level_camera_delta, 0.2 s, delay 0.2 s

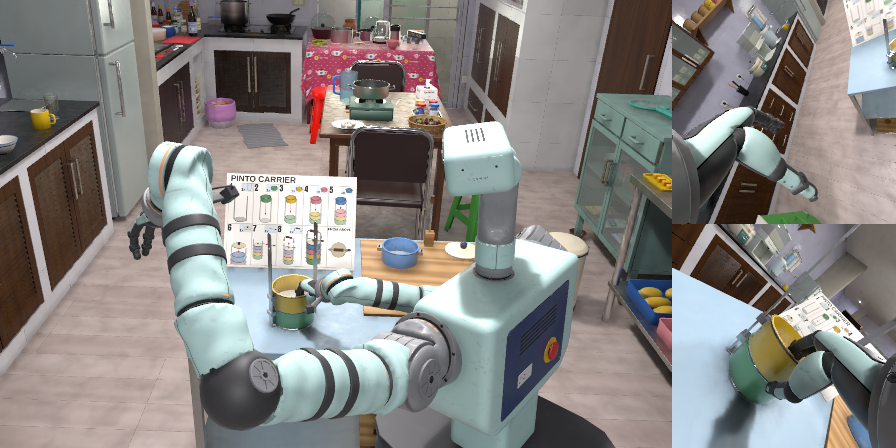R -58 909 1389, -18 94 28, -51 -34 79, 24, tips 12 21 104, 19 57 105, 5 58 105. L -257 469 826, 0 100 1, 74 0 -67, 81, tips 13 10 103, 18 -89 104, 3 -90 105. Base. Camera 988, 1 43 90, 100 -3 0

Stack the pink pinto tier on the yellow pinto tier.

R501473500500500500501t500500500i500500500m500500500 L500500500 B500500500
